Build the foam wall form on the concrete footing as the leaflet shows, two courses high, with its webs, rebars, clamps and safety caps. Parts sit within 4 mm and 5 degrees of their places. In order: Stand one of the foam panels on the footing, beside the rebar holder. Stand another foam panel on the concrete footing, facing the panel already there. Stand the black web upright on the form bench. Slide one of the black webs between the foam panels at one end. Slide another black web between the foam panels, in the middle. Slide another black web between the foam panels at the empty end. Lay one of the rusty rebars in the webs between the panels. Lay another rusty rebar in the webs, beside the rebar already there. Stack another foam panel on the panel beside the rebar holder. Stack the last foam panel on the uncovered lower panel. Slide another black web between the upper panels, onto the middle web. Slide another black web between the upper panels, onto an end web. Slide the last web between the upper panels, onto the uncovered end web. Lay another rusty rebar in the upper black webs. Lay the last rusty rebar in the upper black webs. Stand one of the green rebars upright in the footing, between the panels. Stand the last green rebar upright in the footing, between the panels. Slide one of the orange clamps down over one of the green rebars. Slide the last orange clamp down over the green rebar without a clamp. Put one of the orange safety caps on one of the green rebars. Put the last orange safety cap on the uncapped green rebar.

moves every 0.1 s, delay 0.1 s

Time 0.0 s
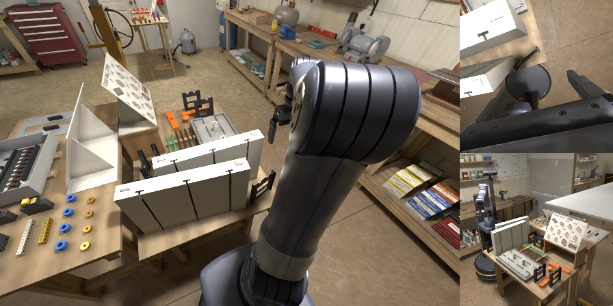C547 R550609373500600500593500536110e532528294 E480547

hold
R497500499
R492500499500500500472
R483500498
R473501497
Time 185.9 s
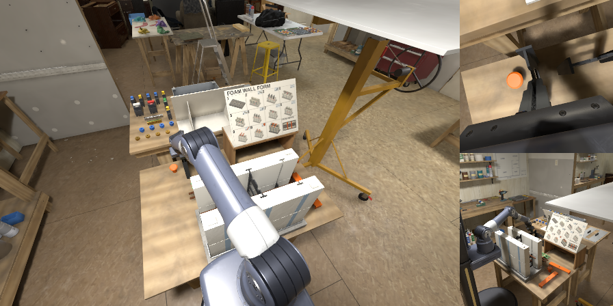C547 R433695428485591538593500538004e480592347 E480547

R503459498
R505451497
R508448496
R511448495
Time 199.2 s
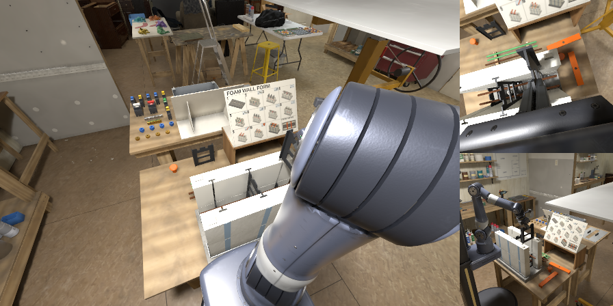C547 R560613366483589542593500537004e529526276 E480547

R500505499
R500505500
R500504500
R500504500
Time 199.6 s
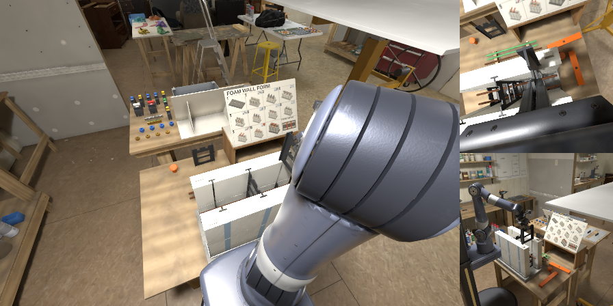C547 R560615366483589542593500537004e529526277 E480547

R500505500
R500505500
R500504500
R500503500
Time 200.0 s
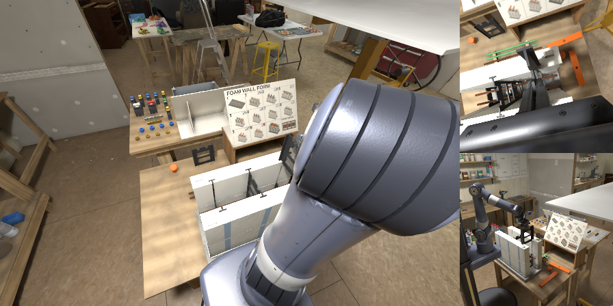C547 R560617366483589542593500537004e530526278 E480547

hold
hold
R500500500
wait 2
R500502500
R500505500
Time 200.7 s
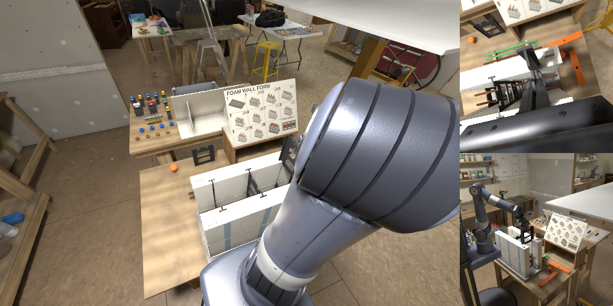C547 R560618366483589542593500537004e530526278 E480547

R500510500
R500514500
R500520500
R500524500
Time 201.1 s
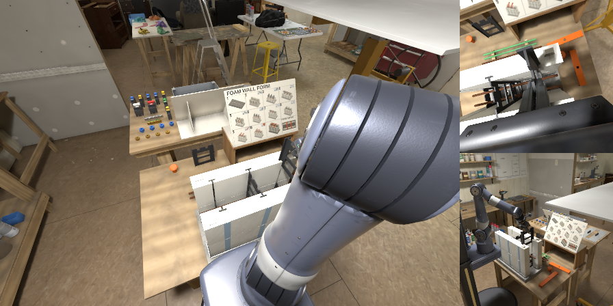C547 R560623366483589542593500537004e532526281 E480547

R500526500
R500526499
R500522500
R501517500
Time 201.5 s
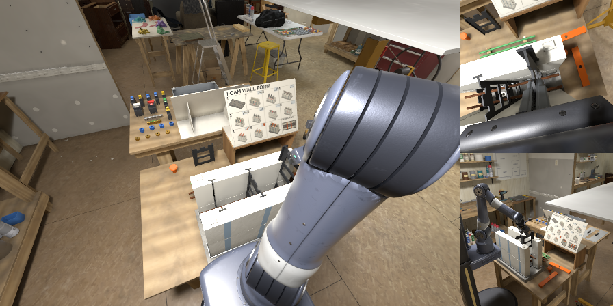C547 R560635366483589542593500537004e536527287 E480547

R500511500
R500506500
R500502500
hold
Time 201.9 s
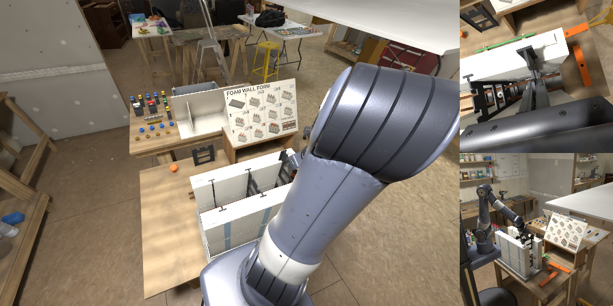C547 R560639366483589542593500537004e538528290 E480547

hold
R500502500
R500504500
R500508500
